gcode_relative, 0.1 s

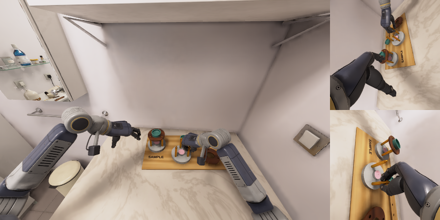R 541 -104 92, 27 -13 -95, 51 86 3, 7, tips 15 35 124, 23 57 125, 7 58 125, -10 40 64, -22 39 57. L 478 211 206, 26 12 -96, -50 87 -3, 96, tips 15 12 123, 23 -106 124, 6 -106 125, -10 -40 66, -21 -39 60. Base. Camera 123 6 609, 85 5 -53, 6 -100 0

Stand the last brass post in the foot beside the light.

T1 G91 G1 X0.2 Y-0.6 Z-0.4 A0.0 B0.0 C0.0 S5.5
T1 M100 (thumb) 0.5 -1.6 0.5
